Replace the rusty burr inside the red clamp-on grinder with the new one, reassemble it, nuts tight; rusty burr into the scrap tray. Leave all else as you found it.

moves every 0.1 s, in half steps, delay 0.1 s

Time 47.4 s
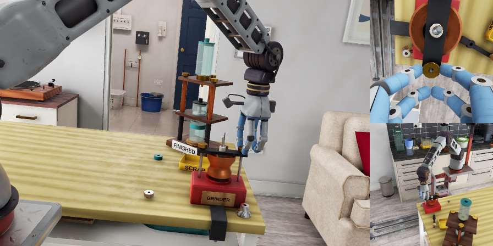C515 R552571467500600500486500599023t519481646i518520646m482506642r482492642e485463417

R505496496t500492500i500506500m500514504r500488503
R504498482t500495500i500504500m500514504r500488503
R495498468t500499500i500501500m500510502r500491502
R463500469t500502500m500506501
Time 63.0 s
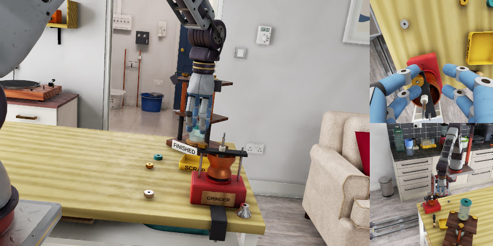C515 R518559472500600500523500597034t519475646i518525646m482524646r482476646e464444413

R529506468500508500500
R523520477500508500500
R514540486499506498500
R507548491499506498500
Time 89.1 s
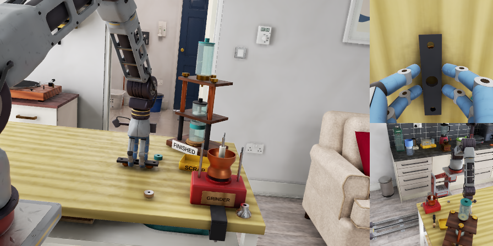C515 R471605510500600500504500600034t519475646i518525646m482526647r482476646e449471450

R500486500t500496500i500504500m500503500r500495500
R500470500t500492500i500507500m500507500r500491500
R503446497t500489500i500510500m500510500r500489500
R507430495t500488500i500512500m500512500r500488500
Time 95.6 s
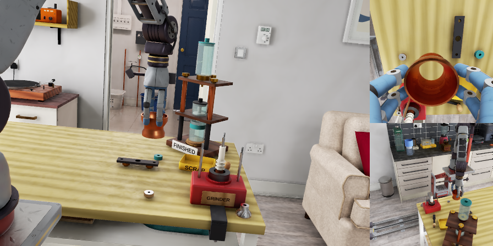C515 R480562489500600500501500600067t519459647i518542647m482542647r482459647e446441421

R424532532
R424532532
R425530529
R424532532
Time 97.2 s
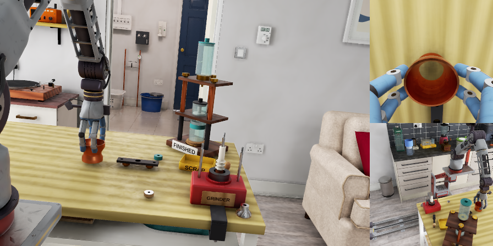C515 R434595508500600500501500600067t519459647i518542647m482542647r482459647e426459446

R500506500
hold
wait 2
R500502500
R500506500t500508499i500487499m500488499r500512499
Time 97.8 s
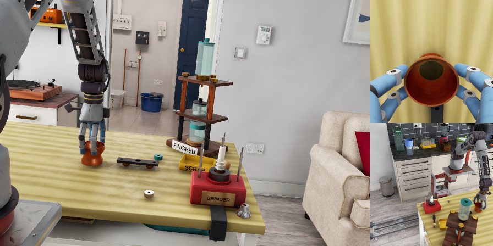C515 R434596508500600500501500600067t519459647i518542647m482542647r482459647e427460447

R500510500t500503500i500496500m500496500r500504500
R500508500t500499500i500501500m500501500r500499500
hold
Rt500499500i500501500m500501500r500499500
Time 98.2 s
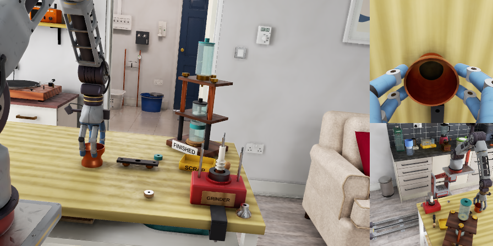C515 R434597508500600500501500600069t519458647i518543647m482543647r482458647e427461447

Rt500499500r500499500
Rt500497500i500503500m500503500r500497500
Rt500493500i500507500m500507500r500493500
hold
Rt500497500i500503500m500503500r500496500
R500498500
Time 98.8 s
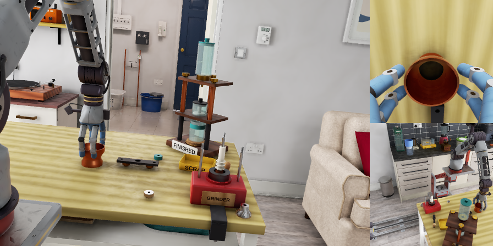C515 R434597508500600500501500600083t519451647i518550647m482549647r482451647e427461447

R500486500
R502470499
R506450498
R511438496t499503500i500498500m500499500r500501500
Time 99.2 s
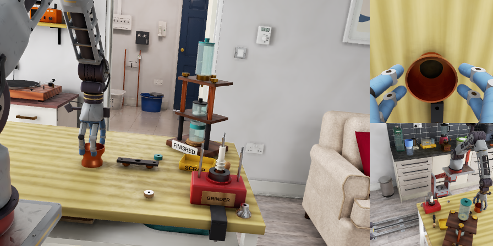C515 R434593508500600500501500600082t519451647i518549647m482549647r482451647e427458445

R524436489t499506500i500495500m500495500r500505500
R537442485t500509500i500492500m500492500r500508500
R556452478t500510500i500489500m500489500r500511500
R571460472i500488500m500488500r500512500
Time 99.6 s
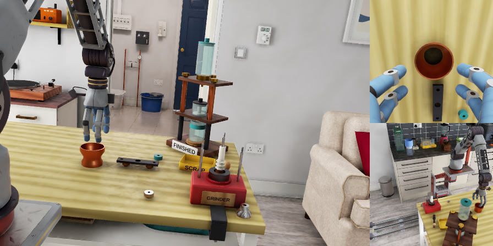C515 R440581505500600500501500600070t518458647i518544647m482544647r482456647e430450437

R588468466t500508500i500488500m500488500r500512500
R595470462t500509500i500488500m500488500r500512500
R600470460t500511500i500488500m500488500r500512500
R600468460t500511500i500489500m500489500r500511500
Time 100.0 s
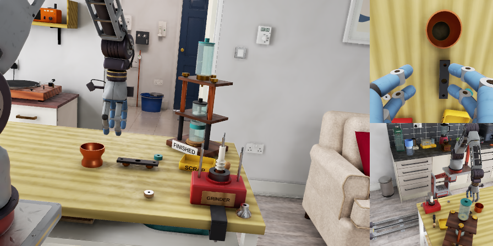C515 R455574499500600500501500600049t518467647i518532647m482532647r482468647e436447432

R601468462t500505500i500495500m500494500r500506500
R599470462t500505500i500496500m500496500r500504500
R599470462t500504499i500494499m500494499r500506499
R599468462t500502500i500498500m500498500r500502500
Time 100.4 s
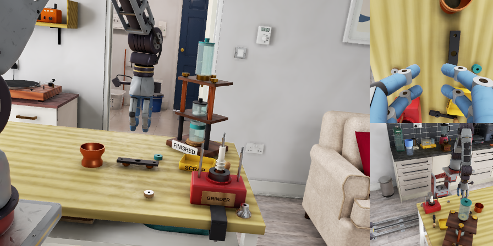C515 R478567490500600500501500600030t518477647i518523647m482522647r482478647e447443423

R600468460t500503499i500496499m500495499r500505499
R600470460t500500501i500501500m500501500r500499500
R600470460
R599470462t500499500
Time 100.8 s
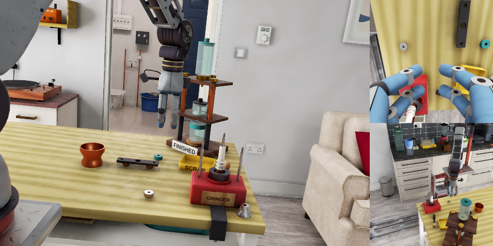C515 R499561482499600500501500600024t518479647i518519646m482519646r482481646e456443417

R599470462
R597470461
R593476462
R586486467
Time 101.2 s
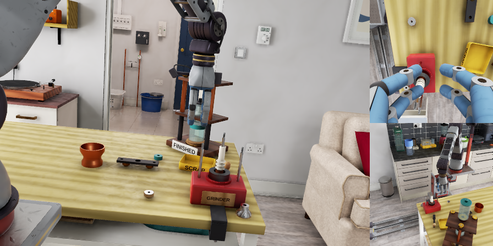C515 R517555475499600500501500600026t518479646i518520646m482520646r482480646e462444414

R573502474499500498500
R560518476
R545536484
R533550486
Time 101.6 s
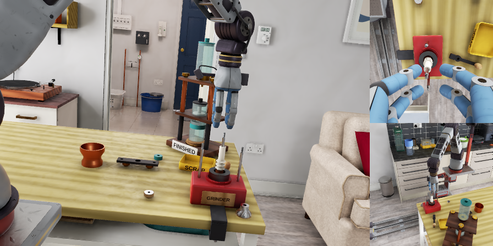C515 R534556468500600500501500600026t518479646i518520646m482521646r482480646e472449413

R521560493
R513562495
R506552498
R502538499t500501500i500499500m500498500r500501500
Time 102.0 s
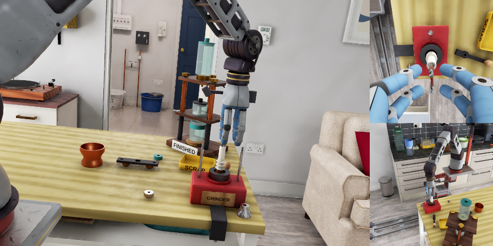C515 R538568466500600500501500600026t518479646i518520646m482521647r482479646e477454415

R498524501t500504500i500496500m500495500r500505500
R498516501
R500506500t500504500i500496500m500495500r500505500
Rt500504500i500496500m500495500r500505500
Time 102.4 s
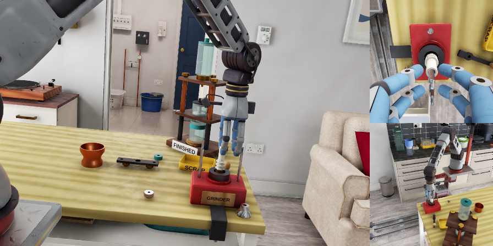C515 R538573466500600500501500600019t518482646i518517646m482517647r482483647e478456416

R500500500t500504500i500496500m500495500r500505500
Rt500504500i500496500m500495500r500505500
Rt501500500i500499500m500499500r500501500
Rt500504498i500493497m500494497r500506497
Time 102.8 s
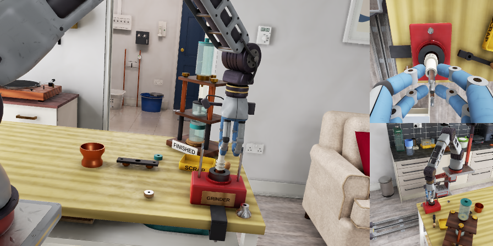C515 R538573466500600500501500600013t518485647i518515647m482511647r482489647e478456416

Rt500509496i500486494m500488494r500512494
Rt500512495i500482492m500484492r500516492
Rm500488494r500512494
Rt500512495i500483493m500489495r500511495
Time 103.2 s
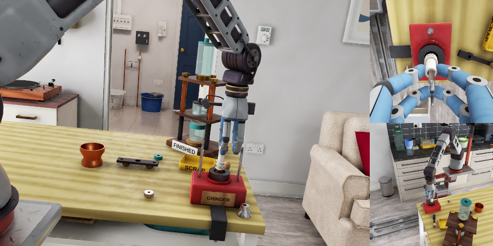C515 R538573466500600500501500600011t519486646i518513646m482506644r482494644e478456416

R500498500
R500486500
R500470500
R500448500
